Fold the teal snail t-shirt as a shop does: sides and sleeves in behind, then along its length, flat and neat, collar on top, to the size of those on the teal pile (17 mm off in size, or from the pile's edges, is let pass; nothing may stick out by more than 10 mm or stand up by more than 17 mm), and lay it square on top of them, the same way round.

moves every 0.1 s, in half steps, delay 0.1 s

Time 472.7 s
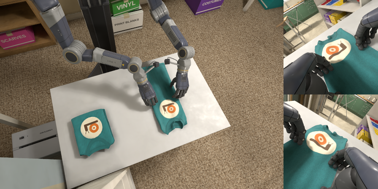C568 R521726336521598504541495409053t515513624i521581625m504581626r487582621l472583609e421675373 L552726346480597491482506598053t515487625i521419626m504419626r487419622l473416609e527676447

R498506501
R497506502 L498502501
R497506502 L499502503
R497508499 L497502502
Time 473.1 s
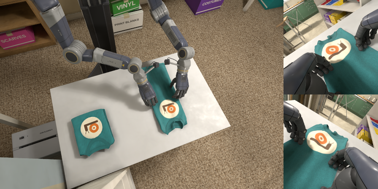C568 R521727336521598504541495409053t515512624i521581625m504581625r487582621l472583609e421675373 L552726346480597491482506598053t515487625i521419626m504419626r487419622l473416609e527676446

Rm500501500 L497502502
R497508502 L498504501
L500506500
Lt499501500
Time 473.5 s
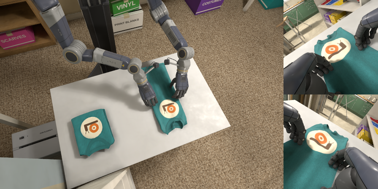C568 R521727336522598504541495409054t515512624i521581625m504581625r487582621l472583609e421674373 L552727346480597491482506598053t515487625i521419626m504419626r487419622l473416609e527676446

L498504501
L498506501
hold
Lm501499500
Rm500502500 L498504501500500500500t498500500
Lt498500499
Lm500499500
hold
Lt497501500
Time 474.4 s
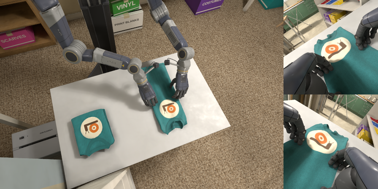C568 R521727336522598504541495409054t515512624i521581625m504581625r487582621l472583609e421674373 L552727346479597491482505598054t516488624i521419626m505419625r487419622l473416609e528676446

Rt499500500 Lm499499500
L498504501
hold
L498504501
hold
Rm500501501
Rt500502500i500499500m500500501r500498500l500499500 Lt498499500i500501499m500501500r500501500
R497508502500500500500t500505500i500498500m500499500r500494500l500495500 Lt500496500i500502499r500505500l500506500
R498508501502500499500t501511499i500494500m500498499 Lt500490500i500505500m500502500
Rt501520497i499490499m500495499l500496500 L498506501t501481498i499509500m500505500r500504500l500505500
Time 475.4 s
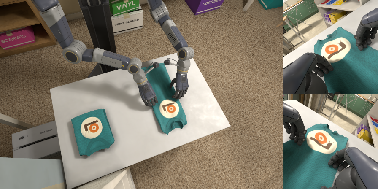C568 R521727336522597505541495409051t515514624i521580625m504581625r487578621l472580609e421674373 L552727346479597491482505598052t515487624i521421625m504419625r487421622l473419610e528676446

R496506501t501525495i499487498m500492499r500497500l500497500 Lt501473495i499513498m500508499r500503500l500503500
Rt501521495i499488498m500491499r500496500l500496500 Lt501475494i499514498m500510499r500505500l500504500
R497506502t500509498i500493499m500493500r500494500l500494500 Lt500488497i500508498m500508499r500506500l500506500
R497506502t500499501i500499500r500496500l500496500 L497502502499500498500t500499500i500502500l500504500
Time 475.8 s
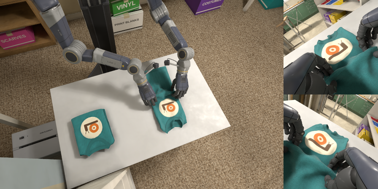C568 R521728335522597505541495409015t517539620i520565623m504573624r487573621l472576609e421675373 L552728345480597491482506598013t517460619i520435624m504427624r487427622l473425610e527676446

Rt499489503i501504501m500499501r500499500l500499500 L498504504t499510503i501496501m500501501r500501500l500501500
R495506503500500500500t499483504i501507502m500501501r500502500l501502500 L498504504498500501500t499518505i501492502m500498502r500497500l500498500
Rm500500502r500501500l501501500 Lt499516504i501494502m500499502r500498500l500499500
R497508502t499489503i500503501 Lt499513503
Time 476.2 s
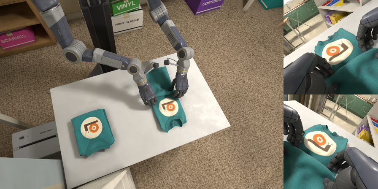C568 R521728336523597504541494409027t516529623i521570625m504572624r487572621l472574609e421675373 L552728346480597489482507598025t516470623i521431625m504429624r487428622l473426610e526677447

Rt499494502i500500501r500499500l500499500 L497508502t498508501i500501500m500500501r500502500
R495510503499500503500t499501500i500498500r500495500l500495500 L497508502500500500500t498505501m500502501l500502500
Rt500510498i500494499m500498500r500495500l500494500 Lt498503501i500503500l500501500
R496510505500500500500t500518495i499490497m500496498r500495500 L497506502499500498500t499498500i500503500m500501500r500506500l500506500
